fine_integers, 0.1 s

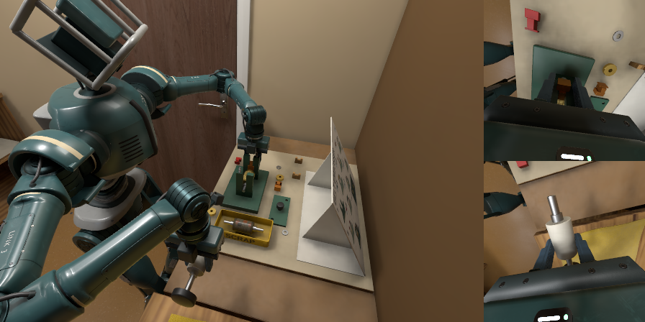R 375 -280 175, 0 0 -100, 100 -10 0, 39. L 436 196 93, 0 0 -100, 100 -9 0, 34. Base. Camera 512 -564 715, -12 77 -63, 99 17 2
37461,-27995,17546,-23225,-21088,7,3922,43553,19604,9299,23233,21134,27,3422,0,0,0

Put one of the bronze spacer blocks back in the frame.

37442,-27989,17651,-23233,-21096,16,3089,43551,19604,10599,23228,21130,37,3422,-3,1,0
